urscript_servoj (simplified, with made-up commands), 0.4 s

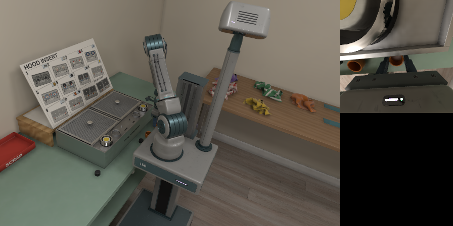R joints 125 41 -27 130 58 21 -111, -256 -197 865, 1 -1 -100, -100 1 -1, 42. Torso joints 594. Base. Camera 967 265 1834, -79 -25 -56, -40 90 16
servoj([2.1776, 0.7179, -0.4697, 2.2735, 1.0072, 0.3723, -1.9369])
rq_move(158)
set_torso([0.594])
set_base([0.000, 0.000, 0.0000])

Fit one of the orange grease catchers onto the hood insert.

servoj([2.1790, 0.7181, -0.4691, 2.2730, 1.0070, 0.3719, -1.9378])
rq_move(188)
set_base([0.000, 0.000, 0.0002])
